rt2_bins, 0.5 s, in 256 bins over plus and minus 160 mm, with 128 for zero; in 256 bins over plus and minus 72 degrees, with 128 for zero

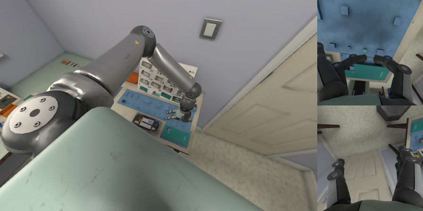R 396 -400 1214, 0 0 -100, 0 100 0, 126, tips 0 -75 145, 23 74 147, 0 74 147, -23 74 147. L 446 73 824, 0 -1 -100, 27 -96 1, 14, tips 0 17 129, 23 -102 129, 0 -15 131, -23 -101 130. Base. Head 33 58. Camera 112 35 1503, 44 29 -85, 55 -84 0

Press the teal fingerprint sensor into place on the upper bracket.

0 128 128 128 128 128 128 0 128 128 128 128 128 128 128 128 128 128 128 128 123 139 119 129 127 121 226 128 128 128 128 128 128 128 128 128 128 128 128 128 128 128 128 128
